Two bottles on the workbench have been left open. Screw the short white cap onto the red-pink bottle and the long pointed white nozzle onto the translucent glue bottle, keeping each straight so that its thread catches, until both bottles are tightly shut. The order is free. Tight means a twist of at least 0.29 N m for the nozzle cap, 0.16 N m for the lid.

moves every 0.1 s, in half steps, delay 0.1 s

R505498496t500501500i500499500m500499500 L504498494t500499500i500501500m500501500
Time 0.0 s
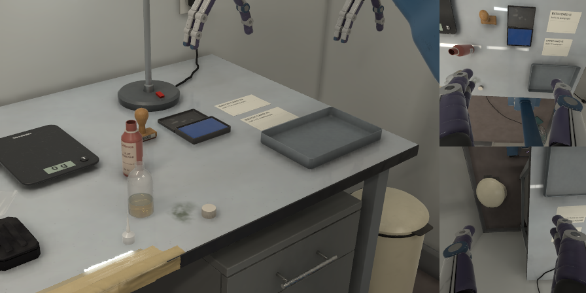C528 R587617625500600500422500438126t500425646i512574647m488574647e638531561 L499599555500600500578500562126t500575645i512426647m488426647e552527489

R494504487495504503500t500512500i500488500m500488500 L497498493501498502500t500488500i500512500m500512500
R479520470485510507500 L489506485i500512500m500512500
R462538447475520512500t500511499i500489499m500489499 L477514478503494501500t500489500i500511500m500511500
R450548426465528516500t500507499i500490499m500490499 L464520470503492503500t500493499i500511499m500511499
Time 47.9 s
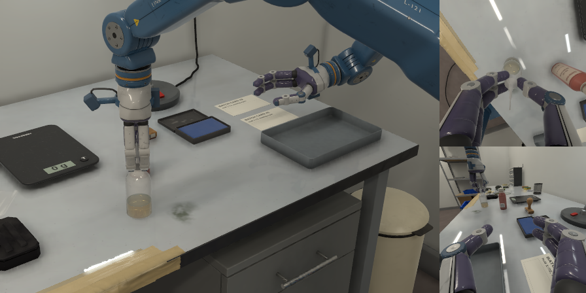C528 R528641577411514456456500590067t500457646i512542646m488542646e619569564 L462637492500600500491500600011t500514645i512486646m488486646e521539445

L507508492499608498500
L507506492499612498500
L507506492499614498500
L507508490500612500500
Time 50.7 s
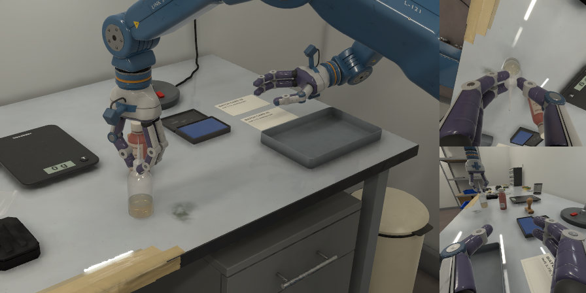C528 R528641577411514456456500590067t500457646i512542646m488542646e619569564 L462638492500600500412500548011t500514645i512487646m488486646e520539444

L503486492
L506466495498494501500
L514448507498468501500
L527442521498438501500
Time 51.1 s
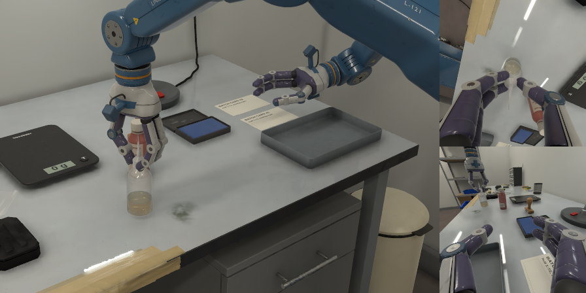C528 R528641577411514456456500590067t500457646i512542646m488542646e619569564 L462635492500600500412500547011t500514645i512486646m488486646e521538443

L537454532500410500500
L538474535500394500500
L536490536500390500500
L536496536500390500500
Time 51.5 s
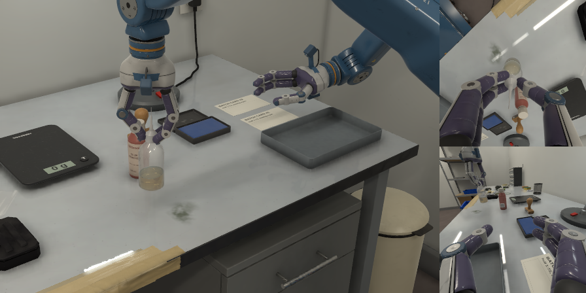C528 R528641577411514456456500590067t500457646i512542646m488542646e619569564 L468626499500600500401500490011t500514645i512486646m488486646e525532447

L539496537500386500500
L541496536500388500500
L539496537502390499500
L538498540502386499500
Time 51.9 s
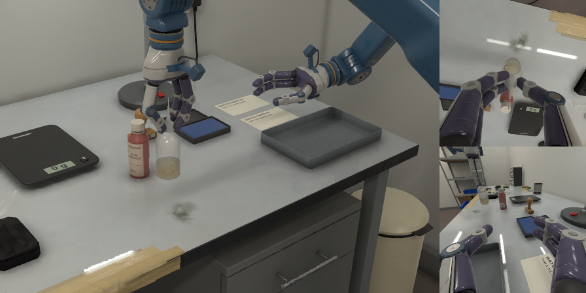C528 R528641577411514456456500590067t500457646i512542646m488542646e619569564 L476626508500600499438499421011t500514645i512486646m488486646e529528454

L538498540500386500500
L537496538500390500500
L539496537501388502500
L540496539503388501500
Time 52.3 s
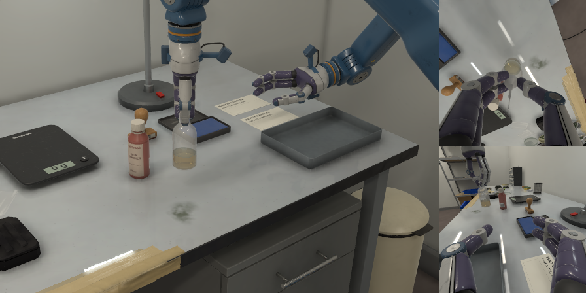C528 R528641577411514456456500590067t500457646i512542646m488542646e619569564 L483626518500600499515499401011t500514645i512486646m488486646e534526463

L540496539502386499500
L538496540502388499500
L538498540502388499500
L538498540502386499500
